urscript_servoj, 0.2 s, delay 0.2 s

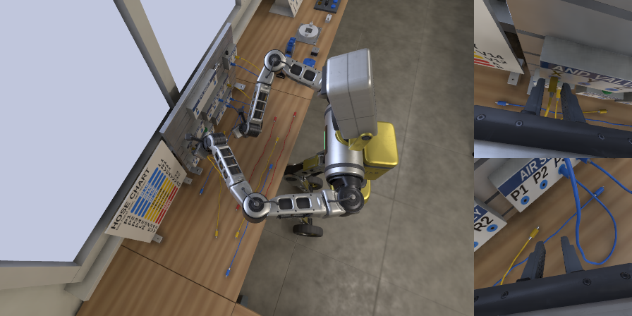R joints 104 20 -127 105 -116 83 -43, 486 -174 91, 44 -46 -77, -72 -69 0, 27. L joints 94 17 -93 74 -114 62 -130, 635 23 204, 59 -16 -79, -26 -97 0, 27. Torso joints 362. Base. Camera 329 456 1155, 11 -39 -91, -99 -14 -6
servoj([1.8103, 0.3477, -2.2178, 1.8337, -2.0268, 1.4472, -0.7521]) # right
rq_move(193) # right
servoj([1.6359, 0.2884, -1.6303, 1.2928, -1.9869, 1.0810, -2.2693]) # left
rq_move(193) # left
set_torso([0.362])
set_base([0.000, 0.000, 0.0000])

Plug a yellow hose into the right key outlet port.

servoj([1.8102, 0.3485, -2.2182, 1.8313, -2.0275, 1.4458, -0.7543]) # right
rq_move(187) # right
servoj([1.6482, 0.3032, -1.6269, 1.3210, -1.9819, 1.0961, -2.2601]) # left
set_base([0.000, 0.000, 0.0001])
